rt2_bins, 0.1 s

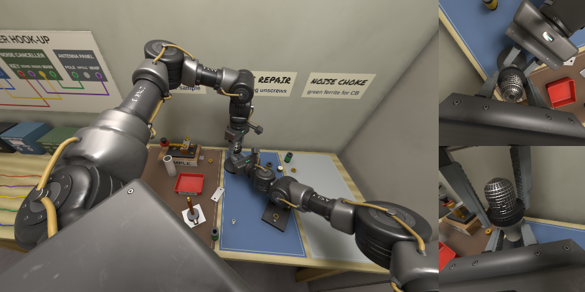R 541 310 83, 39 89 -26, 92 -40 0, 33. L 540 306 129, 0 0 -100, -100 5 0, 54. Base. Head 39 44. Camera 114 52 612, 56 46 -69, 63 -77 0

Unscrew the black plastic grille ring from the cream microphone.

0 128 128 128 128 128 128 255 128 128 128 128 128 169 152 128 128 128 128 128
